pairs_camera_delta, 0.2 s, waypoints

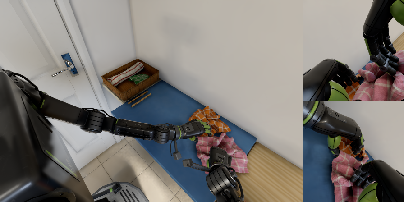R 247 254 626, 11 58 81, 43 -76 49, 41, tips 15 19 124, 21 75 125, 4 75 125, -13 75 121, -28 78 109. L 247 169 704, 63 42 65, -74 58 34, 36, tips 15 -21 125, 21 -72 125, 4 -72 125, -12 -73 122, -28 -75 110. Base. Camera 669, -4 -69 -72

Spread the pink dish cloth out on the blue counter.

R: position x=+0 y=+1 z=+2 rotation rx=+0.0 ry=+0.1 rz=-0.1 grip=+1 thumb thumb_x=+0 thumb_y=+0 thumb_z=+0 index index_x=+0 index_y=+0 index_z=+0 middle middle_x=+0 middle_y=+0 middle_z=-1 little little_x=+0 little_y=-1 little_z=+0 | L: position x=-1 y=-2 z=+2 grip=+1 thumb thumb_x=+0 thumb_y=+0 thumb_z=+0 index index_x=+0 index_y=+0 index_z=+0 middle middle_x=+0 middle_y=+1 middle_z=+0 ring ring_x=+0 ring_y=+0 ring_z=+0 little little_x=+0 little_y=+0 little_z=+0 | base forward=+0 left=+0 turn_left=+0.0
